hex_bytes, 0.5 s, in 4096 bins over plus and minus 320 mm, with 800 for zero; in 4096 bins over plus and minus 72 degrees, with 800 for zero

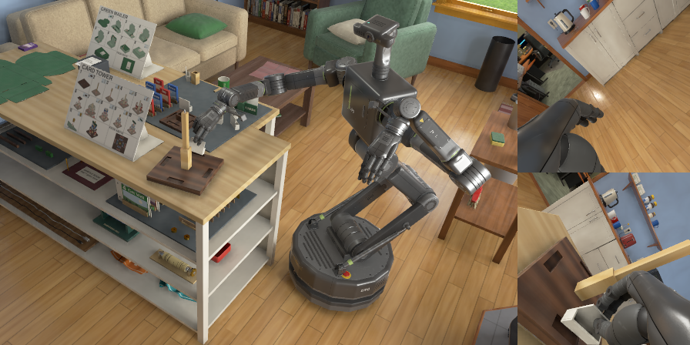R -173 1087 1621, -49 86 -16, -28 -33 -90, 0, tips 15 40 124, 23 54 125, 6 54 124, -10 43 56, -22 42 51. L 424 890 1220, 0 100 0, 66 0 75, 96, tips 15 12 123, 21 -106 124, 4 -106 125, -13 -107 122, -28 -104 102. Base. Camera 1183, 4 60 80, 100 -7 0

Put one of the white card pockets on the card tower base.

81E7E48478008137E6FFF800800800800800800800800800800800800800800800800800800800800800000800800800800800800800800800800800800800800800800800800
